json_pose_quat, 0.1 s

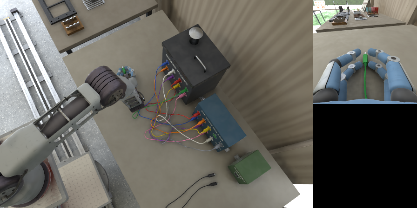R 657 381 27, 14 93 -34, 99 -15 1, 15, tips 19 -16 147, 18 15 146, -18 16 146, -18 -14 146. Base. Camera 538 -224 1175, 15 29 -95, 88 -47 0
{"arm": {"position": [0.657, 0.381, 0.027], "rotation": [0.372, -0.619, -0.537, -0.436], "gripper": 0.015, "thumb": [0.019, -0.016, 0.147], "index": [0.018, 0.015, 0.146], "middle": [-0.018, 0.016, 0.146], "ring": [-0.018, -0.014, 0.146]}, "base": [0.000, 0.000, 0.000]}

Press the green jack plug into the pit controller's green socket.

{"arm": {"position": [0.657, 0.382, 0.027], "gripper": 0.000, "thumb": [0.019, -0.007, 0.144], "index": [0.018, 0.003, 0.142], "middle": [-0.018, 0.004, 0.142], "ring": [-0.018, -0.003, 0.142]}}
